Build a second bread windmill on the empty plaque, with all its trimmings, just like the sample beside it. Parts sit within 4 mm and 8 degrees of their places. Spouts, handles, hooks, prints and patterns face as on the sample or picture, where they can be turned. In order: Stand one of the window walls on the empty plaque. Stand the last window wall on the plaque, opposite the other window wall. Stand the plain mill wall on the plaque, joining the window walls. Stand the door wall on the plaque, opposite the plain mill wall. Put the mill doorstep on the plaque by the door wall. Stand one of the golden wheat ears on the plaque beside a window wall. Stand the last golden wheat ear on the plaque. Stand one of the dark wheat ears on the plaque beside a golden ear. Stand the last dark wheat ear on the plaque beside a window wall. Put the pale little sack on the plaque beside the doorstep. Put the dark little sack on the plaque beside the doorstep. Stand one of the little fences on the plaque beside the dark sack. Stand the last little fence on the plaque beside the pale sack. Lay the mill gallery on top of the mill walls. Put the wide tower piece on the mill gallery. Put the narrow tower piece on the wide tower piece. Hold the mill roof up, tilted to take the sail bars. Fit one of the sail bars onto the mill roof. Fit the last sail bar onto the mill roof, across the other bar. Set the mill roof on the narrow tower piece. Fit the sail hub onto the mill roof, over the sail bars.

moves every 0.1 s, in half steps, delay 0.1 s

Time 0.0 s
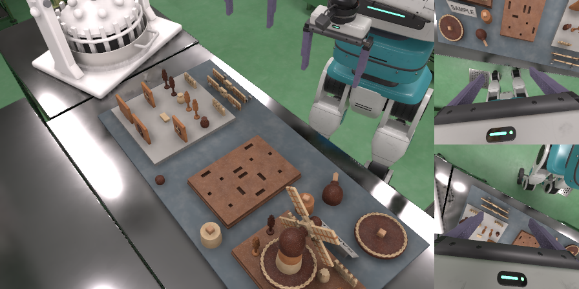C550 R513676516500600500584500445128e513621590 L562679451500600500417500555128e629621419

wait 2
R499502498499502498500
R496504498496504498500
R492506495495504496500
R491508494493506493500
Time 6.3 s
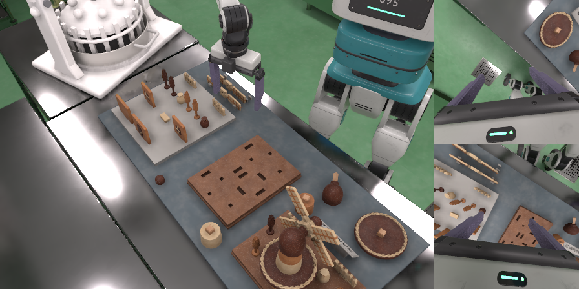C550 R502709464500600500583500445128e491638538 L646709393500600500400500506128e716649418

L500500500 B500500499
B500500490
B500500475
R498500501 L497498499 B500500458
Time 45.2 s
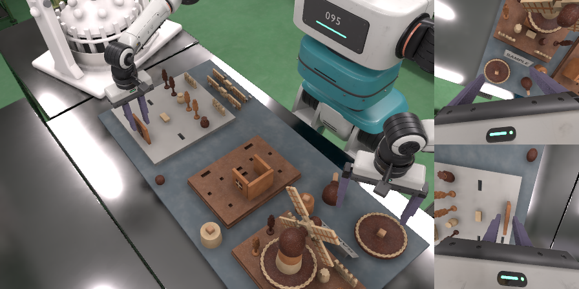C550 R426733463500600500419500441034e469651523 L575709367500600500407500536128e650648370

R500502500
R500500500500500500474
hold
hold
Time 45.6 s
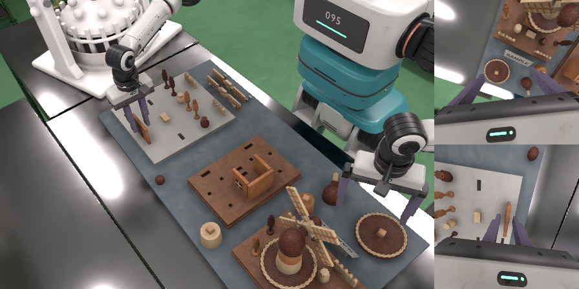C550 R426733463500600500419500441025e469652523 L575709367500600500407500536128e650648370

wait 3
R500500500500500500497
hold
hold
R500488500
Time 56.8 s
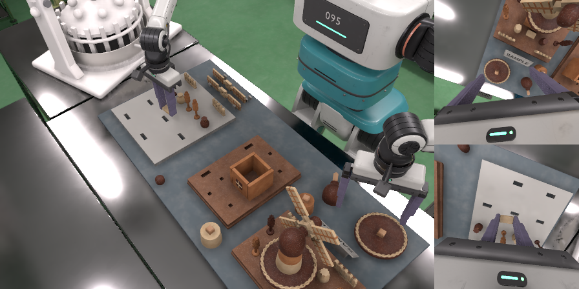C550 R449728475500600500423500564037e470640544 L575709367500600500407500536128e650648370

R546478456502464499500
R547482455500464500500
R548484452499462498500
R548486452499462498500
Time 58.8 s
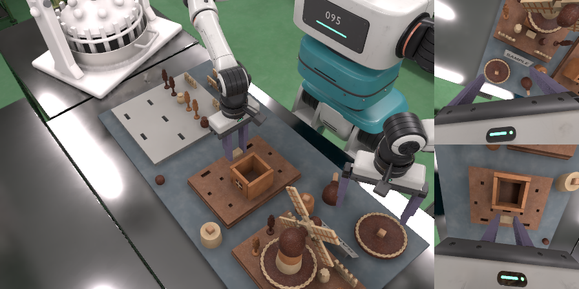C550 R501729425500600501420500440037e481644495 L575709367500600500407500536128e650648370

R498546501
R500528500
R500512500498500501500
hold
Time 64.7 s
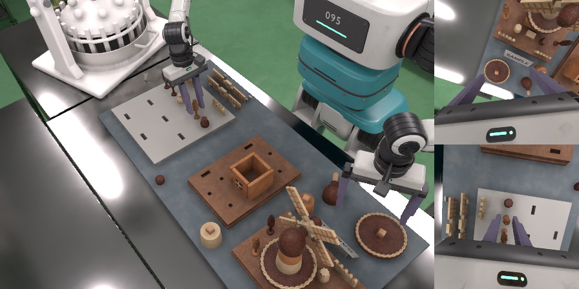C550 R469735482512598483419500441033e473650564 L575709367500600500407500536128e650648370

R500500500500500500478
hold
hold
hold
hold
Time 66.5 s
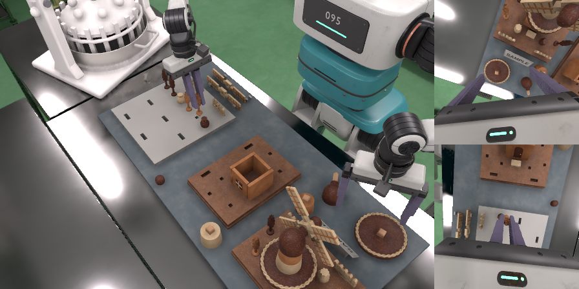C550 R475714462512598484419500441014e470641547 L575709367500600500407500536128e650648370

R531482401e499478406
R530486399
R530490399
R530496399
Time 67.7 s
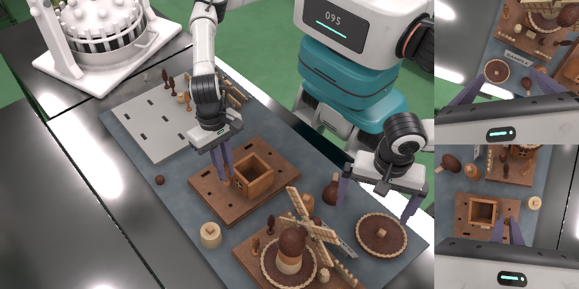C550 R495719398513598484419501441014e489647483 L575709367500600500407500536128e650648370

R503556475
R497538492
R498520501
hold
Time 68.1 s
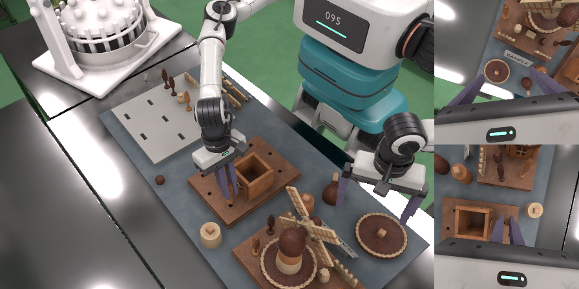C550 R495728394512598483419500441014e492652480 L575709367500600500407500536128e650648370

hold
hold
R498506501
R500510500
R500514500
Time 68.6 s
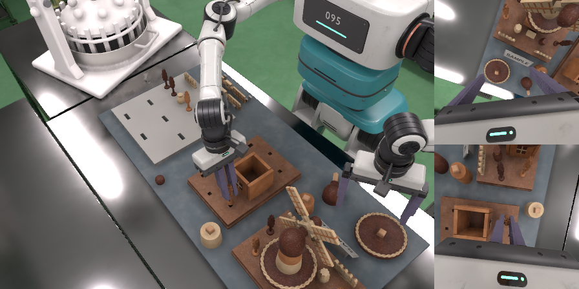C550 R495730394512598483419500441014e492653480 L575709367500600500407500536128e650648370

R500516500
R500518500
R500516500
R500510500
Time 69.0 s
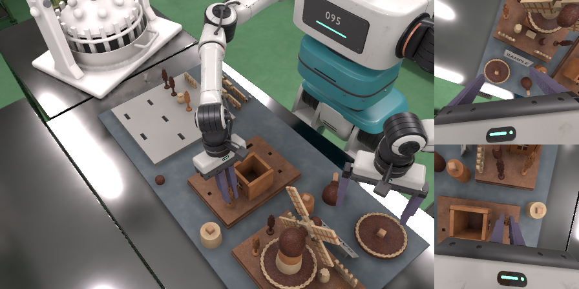C550 R495733394512598483419500441014e492655480 L575709367500600500407500536128e650648370

hold
hold
R500500500
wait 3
R500500500500500500515
R500502500
hold
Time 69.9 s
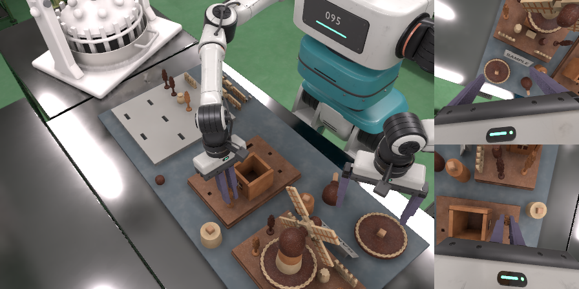C550 R495733394512598483419500441014e492655480 L575709367500600500407500536128e650648370

R500504500
hold
hold
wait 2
R497486502
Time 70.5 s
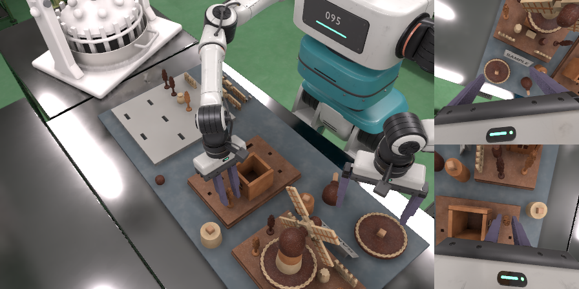C550 R495734394512598483419500441029e492655480 L575709367500600500407500536128e650648370

R496470505
R494446509
R489430516500500500504
R481428541503500501500
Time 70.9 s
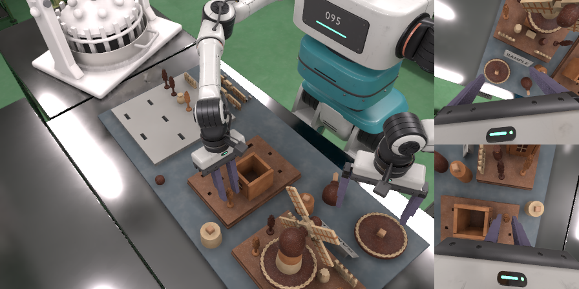C550 R494725396512598483419500441029e490649483 L575709367500600500407500536128e650648370

R476438566504500502500
R468454583504500502500
R465470594507500503500
R466484598507500503500
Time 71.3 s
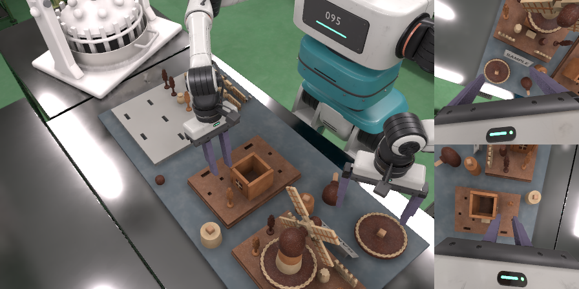C550 R488713411510598485419499441033e479641498 L575709367500600500407500536128e650648370

R467490600507500503500
R465494601507500503500e470482583
R465500601507498503500e476486585
R466504603507498503500e480492584
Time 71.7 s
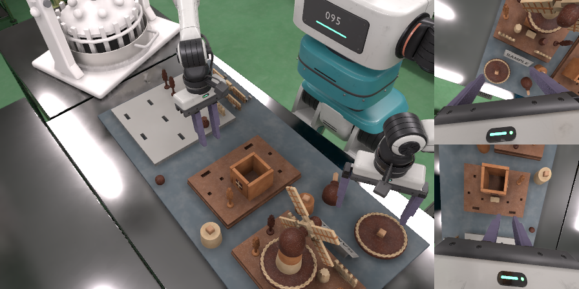C550 R481710433507599489419499441033e472637518 L575709367500600500407500536128e650648370

R466506603508500502500
R467506600507500503500
R466510598507500503500
R467512600508500505500
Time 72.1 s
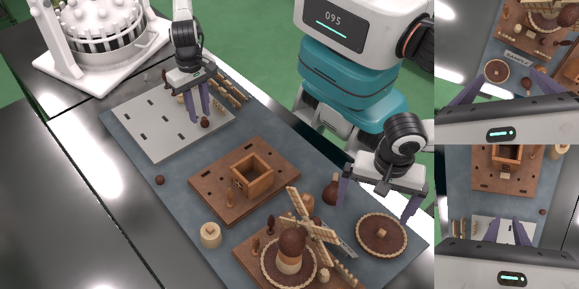C550 R473712455504600493420499441033e470637537 L575709367500600500407500536128e650648370

R467516600508500505500
R468520597507500503500
R469524596507500503500e513512575
R470530591507500503500e516512568
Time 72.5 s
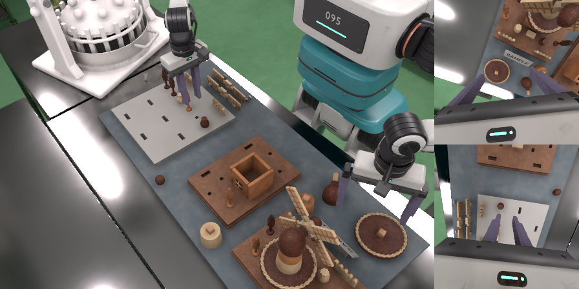C550 R466715477502600497419500441033e472640556 L575709367500600500407500536128e650648370

R473532577
R483530551503500501500
R491526527
R497514509
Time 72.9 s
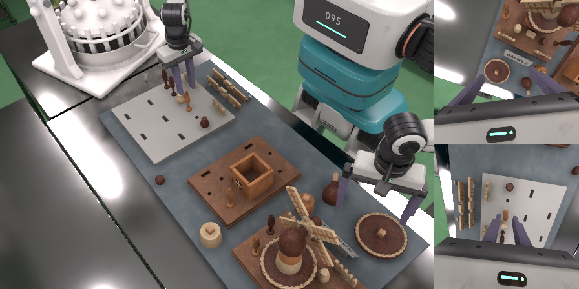C550 R461722491501600499419500441033e474644565 L575709368500600500407500536128e650648370

hold
hold
R500512500
R499526498
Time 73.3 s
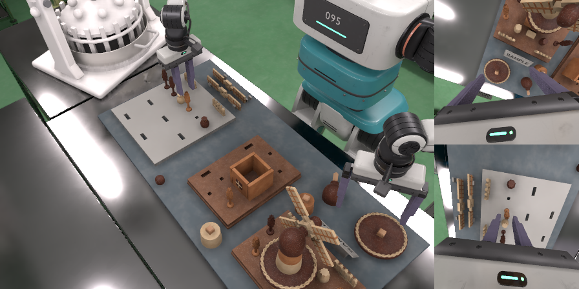C550 R461723492500600500420500441033e474645565 L575709367500600500407500536128e650648370

R499542498
R499550498
R500544500
R500530500
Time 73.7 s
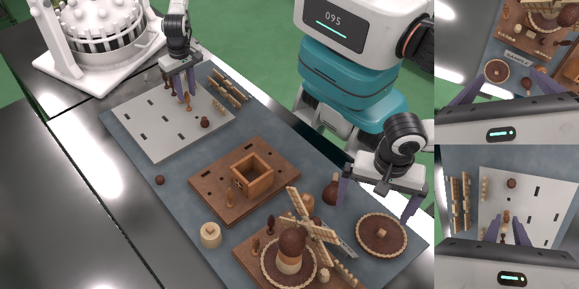C550 R461733492501600500420501441033e473648564 L575709367500600500407500536128e650648370

R500514500
hold
hold
R500500500501500502478
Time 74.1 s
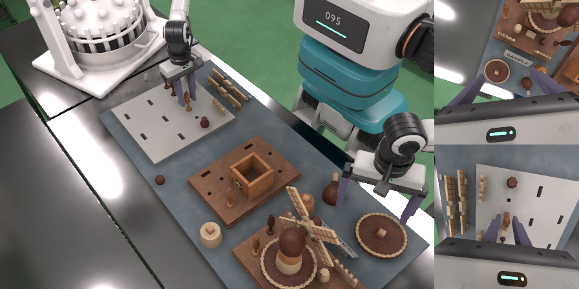C550 R461736492500600500420500441033e473648563 L575709367500600500407500536128e650648370

hold
hold
hold
hold
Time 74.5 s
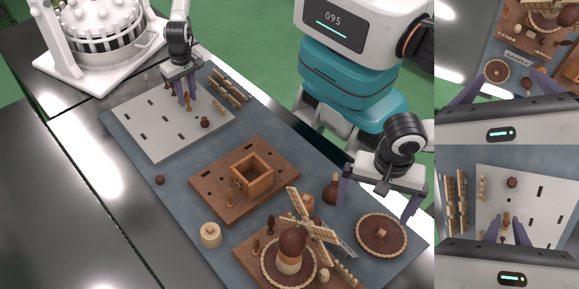C550 R461736492500600500420500441016e473648563 L575709367500600500407500536128e650648370

hold
hold
hold
R500486500500500500497
R500472500500500500497
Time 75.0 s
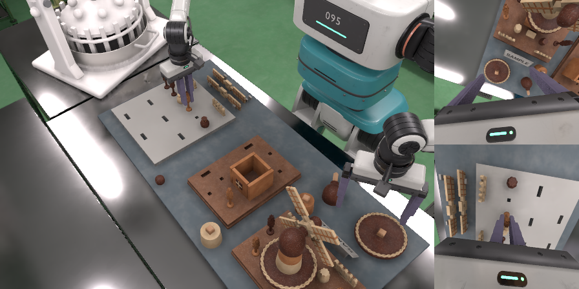C550 R461735492500600500420500441014e473648563 L575709367500600500407500536128e650648370

R502458499500500500497
R509450492500498500497e503476501
R533448474500494500500
R558454453502488499500
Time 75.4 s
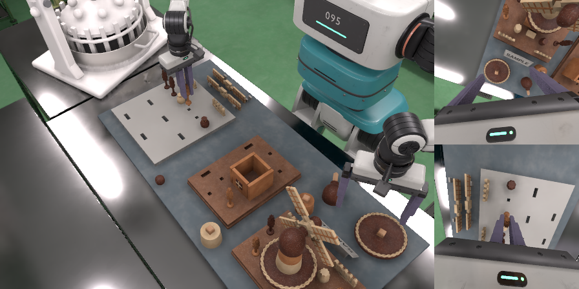C550 R464724489499600500421499439014e473644563 L575709368500600500407500536128e650648370

R574466441502482499500
R581478433499480498500
R584488431499480498500
R586492430499480498500e492478414
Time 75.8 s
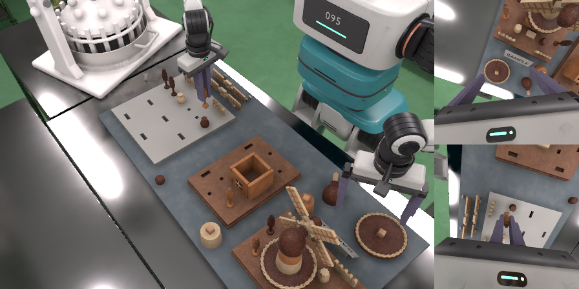C550 R481719475500600501430500428014e470639548 L575709367500600500407500536128e650648370

R586498430499480498500
R586502430499480498500
R584506431499480498500
R584510431499480498500
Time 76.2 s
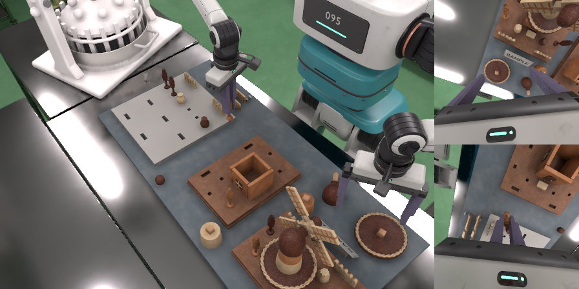C550 R500719460500600501442501418014e471637527 L575709367500600500407501536128e650648370

R584514431498480501500e521498400
R583518432498480501500e530500399
R577524436499482498500e535510406
R570530443499484498500
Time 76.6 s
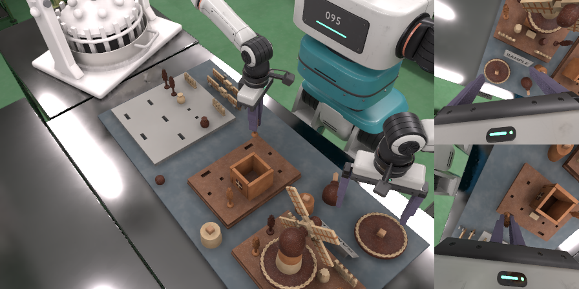C550 R518723445500600501455501411014e477637504 L575709367500600500407501536128e650648370

R547532462497488499500
R523528480
R507516493
hold
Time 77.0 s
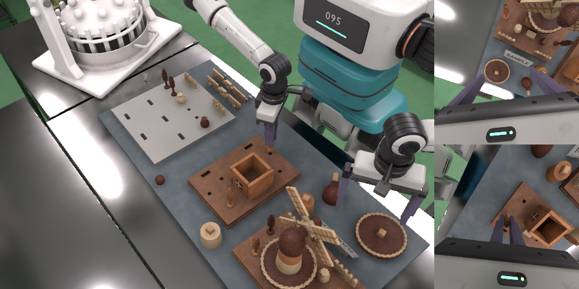C550 R525729439500600500460500409014e481641496 L575709367500600500407500536128e650648370

hold
hold
R500504500
R499510498501500502500
R499514498
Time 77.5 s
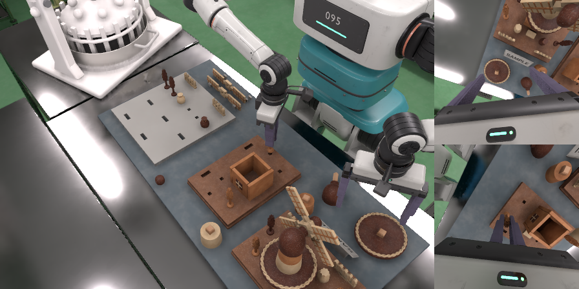C550 R525730439500600500460500409014e481641496 L575709367500600500407500536128e650648370

R498516501
R498518501
R500516500
R500510500
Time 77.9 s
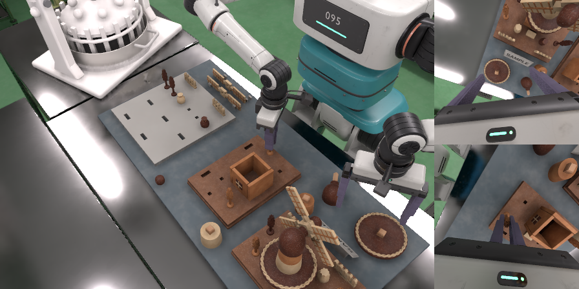C550 R525733439499600500460500409014e481643495 L575709367500600500407500536128e650648370

hold
R500504500
hold
R500500500
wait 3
R500500500500500500515
R500502500
hold
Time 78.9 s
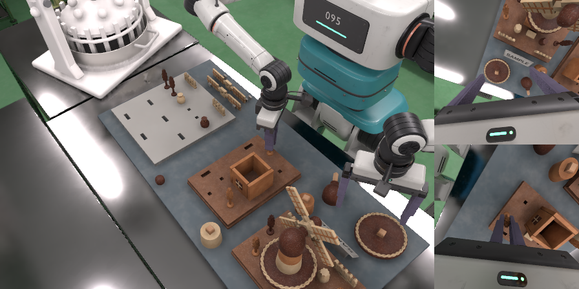C550 R525733439499600500460500409014e481643495 L575709367500600500407500536128e650648370

hold
hold
hold
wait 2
R500486500
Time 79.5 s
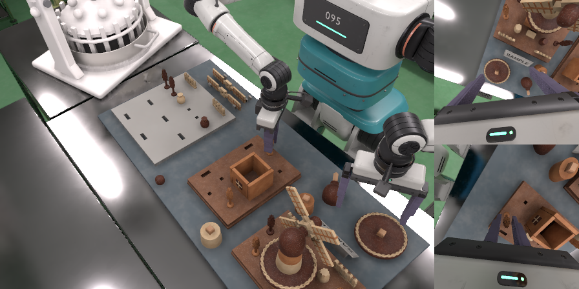C550 R525734439499600500460500409029e481643495 L575709367500600500407500536128e650648370

R500468500
R497442502
R489428509500500500504
R464440533501500497500
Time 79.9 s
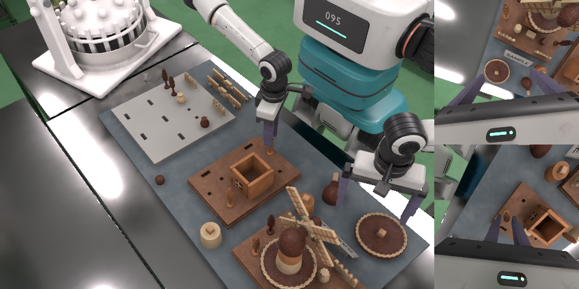C550 R524722440499600500460500409029e480638498 L575709367500600500407500536128e650648370

R438460559500500496500
R425476572498500494500
R423484573498500494500
R422490572500500496500e476502613
